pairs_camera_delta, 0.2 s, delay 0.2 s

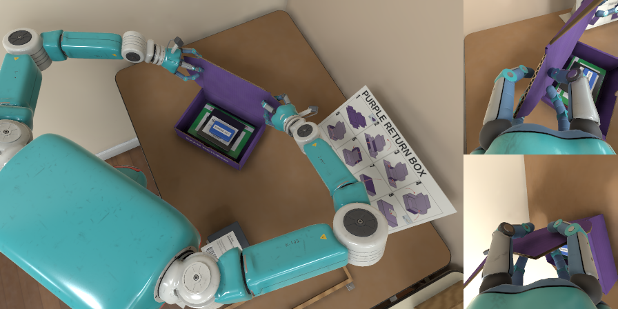R 126 -158 923, -37 -54 75, -47 81 35, 32, tips 0 -23 123, 23 0 123, 0 23 123, -23 0 123. L -113 -293 972, 84 14 52, 41 46 -79, 33, tips 0 23 124, 23 0 123, 0 -23 123, -22 0 123. Base. Camera 1018, -1 -33 -94

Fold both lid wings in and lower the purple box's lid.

R: position x=-3 y=+3 z=-1 rotation rx=+0.1 ry=+5.5 rz=+16.2 grip=+1 thumb thumb_x=+0 thumb_y=+0 thumb_z=+0 index index_x=+0 index_y=+0 index_z=+0 middle middle_x=+0 middle_y=+0 middle_z=+0 ring ring_x=+0 ring_y=+0 ring_z=+0 | L: position x=-1 y=+4 z=+0 rotation rx=+0.0 ry=-5.5 rz=-16.2 grip=-1 thumb thumb_x=+0 thumb_y=+0 thumb_z=+0 index index_x=+0 index_y=+0 index_z=+1 middle middle_x=+0 middle_y=+0 middle_z=+0 ring ring_x=+0 ring_y=+0 ring_z=+0 | base forward=+0 left=+0 turn_left=+0.0
